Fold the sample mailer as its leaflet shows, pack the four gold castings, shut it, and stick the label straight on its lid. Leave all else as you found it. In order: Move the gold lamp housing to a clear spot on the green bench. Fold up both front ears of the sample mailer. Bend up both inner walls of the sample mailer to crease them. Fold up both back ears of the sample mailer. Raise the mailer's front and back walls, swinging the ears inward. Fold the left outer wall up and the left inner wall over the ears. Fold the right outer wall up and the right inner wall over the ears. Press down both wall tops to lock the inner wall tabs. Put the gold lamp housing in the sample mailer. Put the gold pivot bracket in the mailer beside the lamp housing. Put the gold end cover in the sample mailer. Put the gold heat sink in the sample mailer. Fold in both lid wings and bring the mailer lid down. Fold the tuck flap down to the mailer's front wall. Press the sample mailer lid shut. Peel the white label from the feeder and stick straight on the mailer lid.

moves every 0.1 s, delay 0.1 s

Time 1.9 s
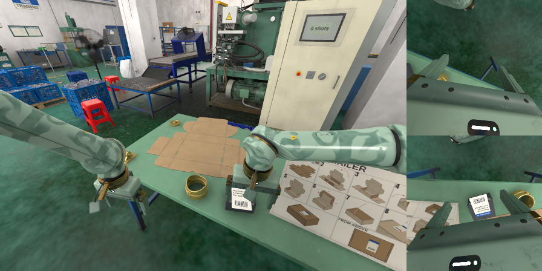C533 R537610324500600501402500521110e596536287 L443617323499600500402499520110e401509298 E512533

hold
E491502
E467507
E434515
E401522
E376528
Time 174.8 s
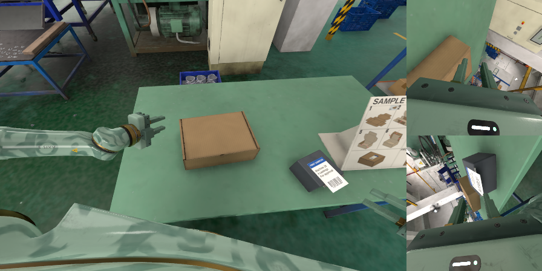C554 R628627283444536574515593466040e639546210 L462618349550547573510413549030e377557284 E511554

R499509501
hold
R500499499500500500500
hold
hold
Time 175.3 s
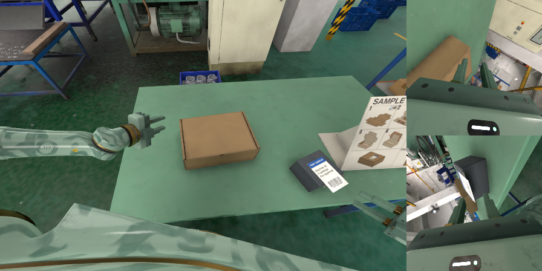C554 R627633284444537574516593466040e638551213 L463618349550547573510413549030e377557284 E511554

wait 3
R500499499
hold
R500500499
hold
hold
R491501511
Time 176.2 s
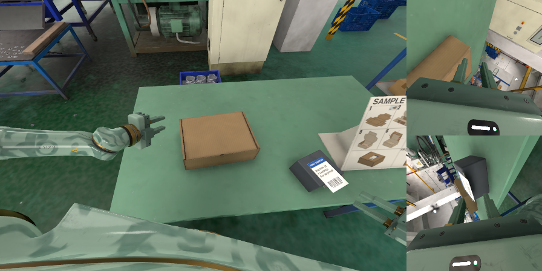C554 R627633284444537574516593466040e638551212 L463618349550547573510413549030e377557284 E511554

R483501522
R483501522
R487501517
R490501514
R491501512
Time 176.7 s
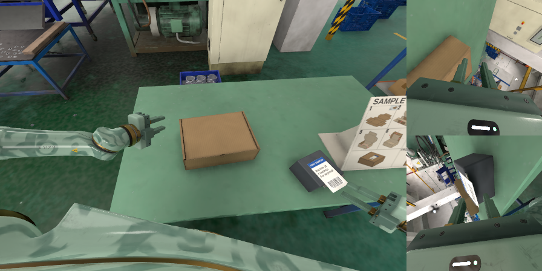C554 R621634292444537574515593466040e638553215 L463618349550547573510413549030e377557284 E511554

R494500507
hold
R500500500
R500500500500500500460
hold
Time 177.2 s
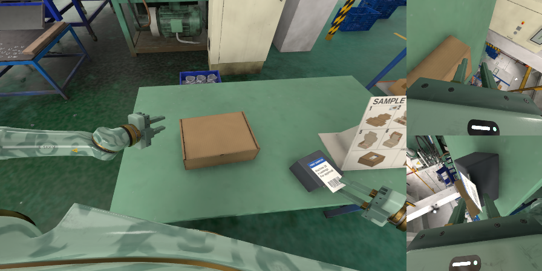C554 R618634296444537574515593466040e638555216 L463618349550547573510413549030e377557284 E511554

hold
hold
hold
hold
R500499500
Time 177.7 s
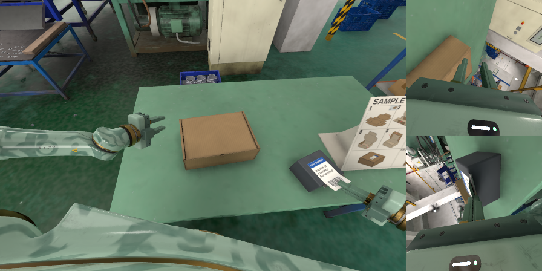C554 R618633296443536574516593467000e638555216 L463618349550547573510413549030e377557284 E511554

R500496500
R499492501
R499490502
R498485505
R497480506
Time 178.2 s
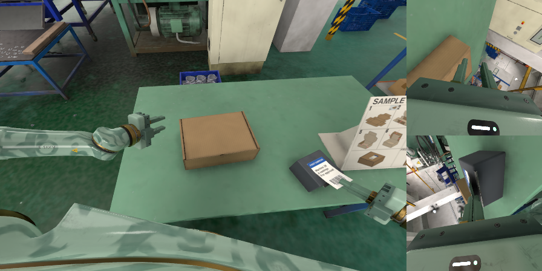C554 R618630297444537574516593466000e638552215 L463618349550547573510413549030e377557284 E511554

R497477506
R497476506
R498474505
R498472504
R499470504
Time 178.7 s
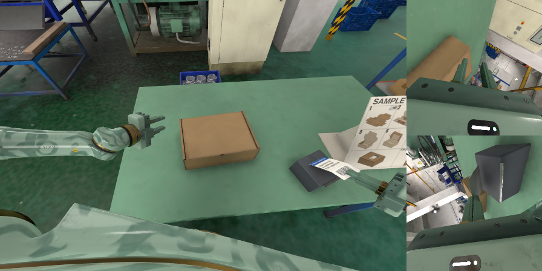C554 R617617300444537574515593466000e639545211 L462618349550547573510413549030e377557284 E511554

R499472503
R499483501
R499494500
hold
hold
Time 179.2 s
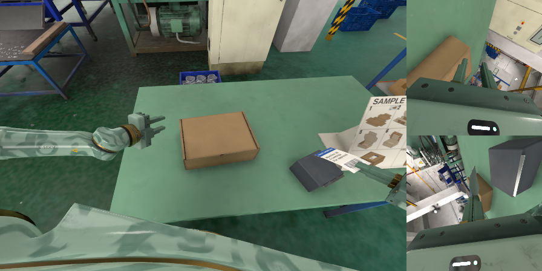C554 R616608301444537574515593466000e639539208 L462618349550547573510413549030e377557284 E511554

R478499505498496503500 L500495499496507508500
R455499511496493506500 L501490497491515516500
R446499513496492507500 L502492496489518519500
R447499513496491508500 L504497497489518519497
R447499513495491508500 L506500499489518519500
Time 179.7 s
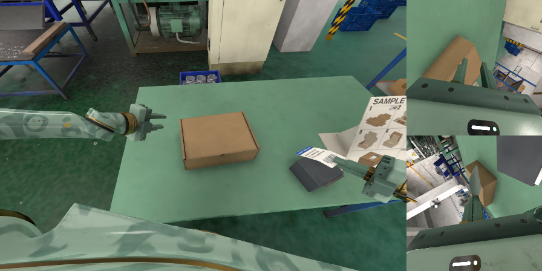C554 R598608305434535566511592462000e639543212 L463615348551565556538425554030e377549287 E511554

R449499513496493507500 L508500500489518520500e522473530
R451500515500499503500 L510501502489518520500e526480531
R453501518504506499500 L514503503489518520500e533483534
R454501520506510498500 L517503505489518519500
R455503520506511498500 L519503507489518519500
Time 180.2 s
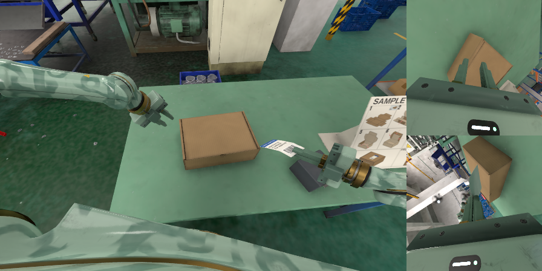C554 R571608315430530565506593463000e638556221 L469616349537589526576455547027e389536302 E511554

R456506520506511497500 L519503507489518519500
R457506522506511497500 L519502508489517519500
R457506523506511497500 L519502508490517519500
R456507524506512497500e453563510 L518502507490516517500
R456508525506512498500e444561509 L512501504494510511500
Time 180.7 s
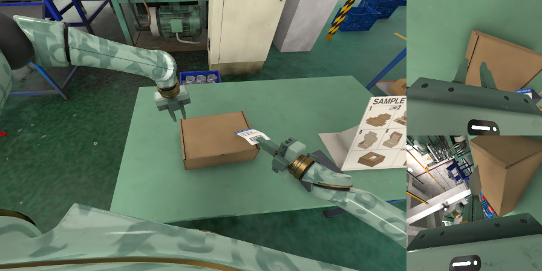C554 R547611327445525580504596473000e626583228 L479618354507600499597493523027e417531319 E511554

R456508524506511498500e438554509
R455507523506511497500
R458507521506510497500
R474505513503507498500
R491503504501503499500
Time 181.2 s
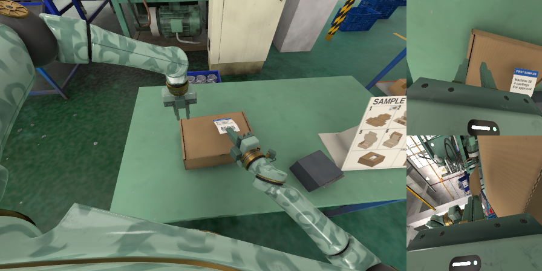C554 R524615339462517591502598483000e594610233 L481618355501600495599500517027e427531322 E511554

hold
hold
hold
R500500500
R501500500
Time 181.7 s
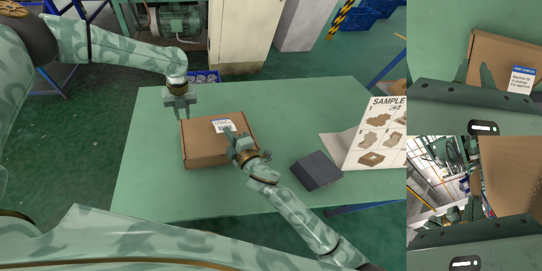C554 R523615340463517591503598483000e589612233 L481618355501600495598500517027e427531322 E511554

R501500500
hold
R500500500
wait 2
R498510498 L521501503
R496520496500501500500 L542504505
